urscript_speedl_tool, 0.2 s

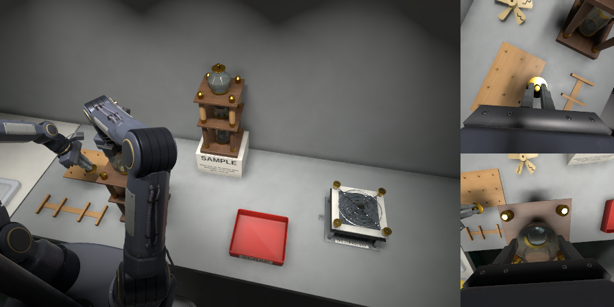R -371 770 622, 0 100 0, 98 0 -22, 81. L -602 955 748, 34 94 5, 16 0 -99, 13. Base. Camera 1887, -2 77 64, 100 2 0

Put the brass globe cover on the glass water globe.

speedl(in_tool([0.002, -0.001, -0.007, -0.01, -0.01, 0.00]), a=5) # right
rq_move(23) # right
speedl(in_tool([0.000, 0.000, 0.000, 0.00, 0.00, 0.00]), a=5) # left
rq_move(255) # left
set_base([0.000, 0.000, 0.00])
